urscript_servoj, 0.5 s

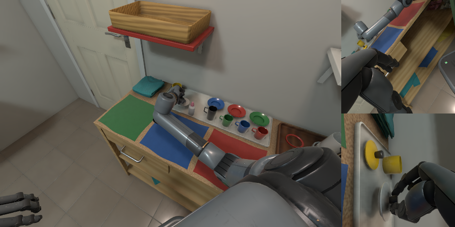R joints 16 17 -16 84 -42 -76 27, 612 -377 60, -4 -72 -69, 95 -24 20, 2, tips 16 34 123, 25 61 124, 6 44 65, -13 41 57. L joints -21 53 27 126 -82 95 117, 312 280 183, 1 0 -100, -17 99 0, 96, tips 17 13 122, 29 -106 123, 6 -107 125, -18 -107 121. Torso joints 610. Base. Head -28 48. Camera 120 -37 603, 59 -31 -74, -47 -88 0
servoj([0.2784, 0.2942, -0.2866, 1.4683, -0.7279, -1.3184, 0.4794]) # right
rq_move(251) # right
set_thumb([0.016, 0.034, 0.123]) # right
set_index([0.025, 0.061, 0.124]) # right
set_middle([0.006, 0.044, 0.065]) # right
set_ring([-0.013, 0.041, 0.057]) # right
servoj([-0.3718, 0.9333, 0.4710, 2.1911, -1.4276, 1.6571, 2.0406]) # left
rq_move(0) # left
set_thumb([0.017, 0.013, 0.122]) # left
set_index([0.029, -0.106, 0.123]) # left
set_middle([0.006, -0.107, 0.125]) # left
set_ring([-0.018, -0.107, 0.121]) # left
set_torso([0.610])
set_base([0.000, 0.000, 0.0000])
set_head([-0.4899, 0.8386])

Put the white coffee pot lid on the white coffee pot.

servoj([0.3133, 0.3373, -0.1559, 1.5907, -0.6423, -1.4359, 0.3055]) # right
rq_move(253) # right
set_thumb([0.019, 0.045, 0.120]) # right
set_index([0.024, 0.051, 0.121]) # right
set_middle([0.006, 0.045, 0.064]) # right
servoj([-0.3739, 0.9325, 0.4734, 2.1952, -1.4275, 1.6572, 2.0422]) # left
set_base([0.000, 0.000, -0.0002])
set_head([-0.4881, 0.8384])
